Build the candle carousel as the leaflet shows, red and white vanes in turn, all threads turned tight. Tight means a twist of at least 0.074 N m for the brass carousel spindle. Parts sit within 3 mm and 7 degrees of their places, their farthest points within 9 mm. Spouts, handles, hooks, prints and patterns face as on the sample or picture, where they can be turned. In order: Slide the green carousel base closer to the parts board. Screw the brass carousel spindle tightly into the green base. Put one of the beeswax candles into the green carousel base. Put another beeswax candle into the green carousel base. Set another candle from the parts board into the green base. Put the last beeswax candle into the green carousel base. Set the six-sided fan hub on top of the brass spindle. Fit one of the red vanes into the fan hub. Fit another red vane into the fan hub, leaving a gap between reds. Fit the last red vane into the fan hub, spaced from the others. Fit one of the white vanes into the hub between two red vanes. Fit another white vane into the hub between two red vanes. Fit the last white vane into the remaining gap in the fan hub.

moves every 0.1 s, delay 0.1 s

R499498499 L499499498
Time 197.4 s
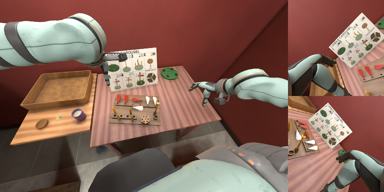C553 R570593322500600500464500593080t513490603i518589604m503590605e632537251 L464568328500600500535500406081t513510603i518411604m503410605e404526274

R500498500
R504497504502502500500
R511496512504504501500e501508498 L500498499
R518494521506506501500e502515498
R525492528508509501500e502521499
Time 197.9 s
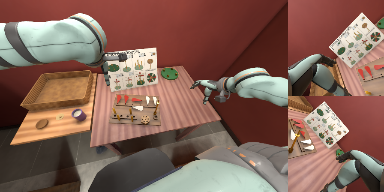C553 R574592328499600505470495595080t513490603i518589604m503590605e633540250 L464568328500600500535500406081t513510603i518411604m503410605e404526274

R532493534509511502500e502526500
R538495538510512503500e501531501
R543498540510514503500e500537504
R546504541509515504500e497544509 Le501500500
R544512542508515505500e493548515
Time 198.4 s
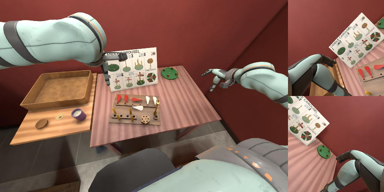C553 R598592353495597523497477597080t513490603i518589604m503590605e633558252 L464568328500600500535500406081t513510603i518411604m503410605e404526274

R539522542506514505500e488551523
R529531543503513505500e483551530
R515539544501511505500e477548537
R500543545499507504500e471545542
R484543546497504503500e466538547
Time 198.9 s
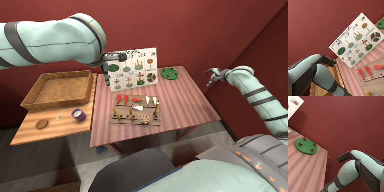C553 R608610375491596526516476596080t513490603i518589604m503590605e622584269 L464568327500600500535500406081t513510603i518411604m503410605e404526274

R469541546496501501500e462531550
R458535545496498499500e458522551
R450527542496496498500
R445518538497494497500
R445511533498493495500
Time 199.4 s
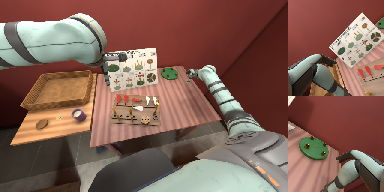C553 R585629398491598517512484598080t513490603i518589604m503590605e601594295 L464568327500600500535500406081t513510603i518411604m503410605e404526273

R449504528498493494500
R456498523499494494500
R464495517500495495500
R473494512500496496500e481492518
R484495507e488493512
